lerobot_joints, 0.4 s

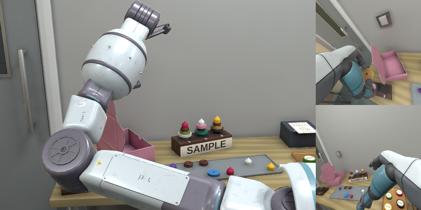R joints 93 33 -17 130 67 -81 69, 634 -31 310, 7 78 -62, 94 15 29, 119, tips 21 -14 152, 30 130 154, 6 130 155. L joints 139 75 -64 97 61 -112 56, 664 616 329, 0 0 -100, -65 -76 0, 21, tips 24 -29 133, 25 -86 135, 9 -54 88. Torso joints 276. Base. Camera -534 402 660, 95 9 -31, 8 -100 -2
{"right_j1.pos": 92.6, "right_j2.pos": 33.0, "right_j3.pos": -17.2, "right_j4.pos": 130.4, "right_j5.pos": 67.0, "right_j6.pos": -81.4, "right_j7.pos": 68.6, "right_grip.pos": 100, "right_thumb_x.pos": 21.3, "right_thumb_y.pos": -13.6, "right_thumb_z.pos": 151.9, "right_index_x.pos": 29.9, "right_index_y.pos": 129.6, "right_index_z.pos": 153.6, "right_middle_x.pos": 5.7, "right_middle_y.pos": 130.3, "right_middle_z.pos": 154.5, "left_j1.pos": 139.3, "left_j2.pos": 74.8, "left_j3.pos": -63.6, "left_j4.pos": 97.2, "left_j5.pos": 60.8, "left_j6.pos": -112.2, "left_j7.pos": 56.0, "left_grip.pos": 18, "left_thumb_x.pos": 24.3, "left_thumb_y.pos": -28.7, "left_thumb_z.pos": 133.5, "left_index_x.pos": 25.2, "left_index_y.pos": -86.0, "left_index_z.pos": 135.1, "left_middle_x.pos": 8.6, "left_middle_y.pos": -54.3, "left_middle_z.pos": 87.7, "t1.pos": 276.2, "forward.pos": 0.0, "left.pos": 0.0, "turn_left.pos": 0.0}

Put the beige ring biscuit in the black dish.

{"right_j1.pos": 92.7, "right_j2.pos": 33.0, "right_j3.pos": -17.2, "right_j4.pos": 130.4, "right_j5.pos": 67.0, "right_j6.pos": -81.4, "right_j7.pos": 68.6, "right_grip.pos": 100, "right_thumb_x.pos": 21.2, "right_thumb_y.pos": -13.5, "right_thumb_z.pos": 151.9, "right_index_x.pos": 30.0, "right_index_y.pos": 129.5, "right_index_z.pos": 153.6, "right_middle_x.pos": 5.7, "right_middle_y.pos": 130.2, "right_middle_z.pos": 154.5, "left_j1.pos": 135.3, "left_j2.pos": 80.5, "left_j3.pos": -68.2, "left_j4.pos": 101.3, "left_j5.pos": 59.2, "left_j6.pos": -108.4, "left_j7.pos": 64.6, "left_grip.pos": 17, "left_thumb_x.pos": 23.8, "left_thumb_y.pos": -29.2, "left_thumb_z.pos": 132.3, "left_index_x.pos": 25.2, "left_index_y.pos": -84.7, "left_index_z.pos": 134.7, "left_middle_x.pos": 8.5, "left_middle_y.pos": -54.3, "left_middle_z.pos": 87.6, "t1.pos": 275.5, "forward.pos": 0.0, "left.pos": 0.0, "turn_left.pos": 0.0}
